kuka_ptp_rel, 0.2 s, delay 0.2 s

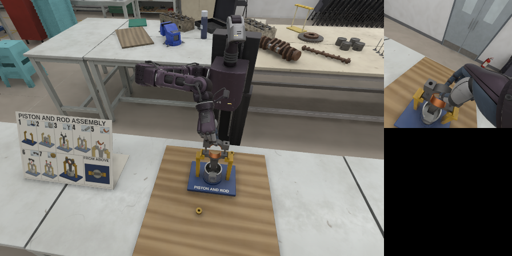R joints 114 32 -90 112 80 -68 85, 481 35 251, -3 33 -94, 99 14 2, 7, tips 14 26 104, 14 54 105, 6 38 53, -9 36 47, -19 35 43. Torso joints 559. Base. Camera 998 111 789, -70 -23 -68, -30 95 0

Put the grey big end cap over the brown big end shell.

PTP_REL {A1 -0.59, A2 0.06, A3 -0.31, A4 0.45, A5 -0.89, A6 0.28, A7 0.49}
GRIP(0.0)
